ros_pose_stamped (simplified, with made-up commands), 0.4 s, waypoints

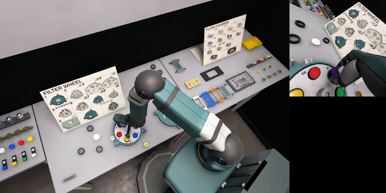R 492 145 898, 0 0 -100, 96 28 0, 14, tips 15 27 124, 15 68 125, 6 44 63. Base. Camera 178 338 1943, 31 -37 -88, -66 -75 9
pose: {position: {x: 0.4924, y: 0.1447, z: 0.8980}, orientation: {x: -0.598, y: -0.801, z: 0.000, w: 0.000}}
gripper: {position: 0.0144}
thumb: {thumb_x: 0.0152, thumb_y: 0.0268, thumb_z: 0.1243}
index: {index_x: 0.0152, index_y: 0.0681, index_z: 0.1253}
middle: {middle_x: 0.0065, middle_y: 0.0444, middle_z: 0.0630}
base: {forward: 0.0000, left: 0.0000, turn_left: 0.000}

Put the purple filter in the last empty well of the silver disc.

pose: {position: {x: 0.4924, y: 0.1440, z: 0.8822}, orientation: {x: -0.598, y: -0.801, z: 0.000, w: 0.000}}
gripper: {position: 0.0004}
thumb: {thumb_x: 0.0152, thumb_y: 0.0273, thumb_z: 0.1243}
index: {index_x: 0.0152, index_y: 0.0671, index_z: 0.1253}
middle: {middle_x: 0.0065, middle_y: 0.0444, middle_z: 0.0629}
